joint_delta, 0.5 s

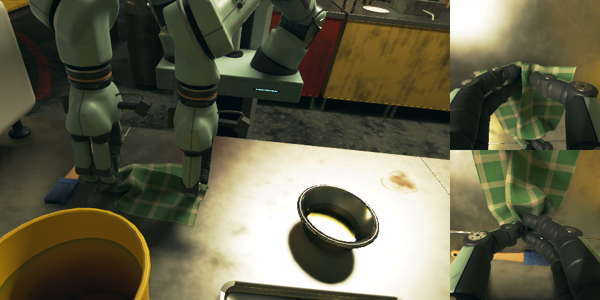R joints -12 54 -15 60 -32 81 -17, 743 -203 835, 0 0 -100, 100 0 0, 0, tips 0 -10 177, 15 5 178, -15 6 178. L joints -32 72 -26 41 -21 92 172, 734 -48 821, 0 0 -100, 100 0 0, 14, tips 0 18 174, 15 -18 176, -15 -19 176. Torso joints 380. Camera 1142 -2 1210, -80 1 -60, -5 99 9

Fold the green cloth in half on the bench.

R500500500499500501499500t500510496i500491496m500492497 L501502501500501499500486t500491498i500508499m500508499
